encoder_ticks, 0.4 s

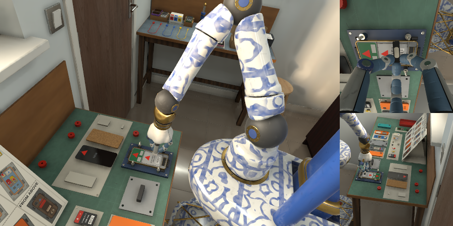R joints 40 34 50 140 -65 30 -95, 368 16 65, 5 -3 -100, -93 35 -6, 6, tips 0 -12 146, 12 8 146, -6 3 143. Torso joints 542. Base. Camera 213 526 737, 18 -72 -66, -93 -35 13
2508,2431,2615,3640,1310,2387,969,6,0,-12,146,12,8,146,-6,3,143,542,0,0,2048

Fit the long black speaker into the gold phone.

2432,2457,2571,3687,1230,2370,1106,0,0,-6,143,7,0,142,-7,4,143,543,0,0,2048
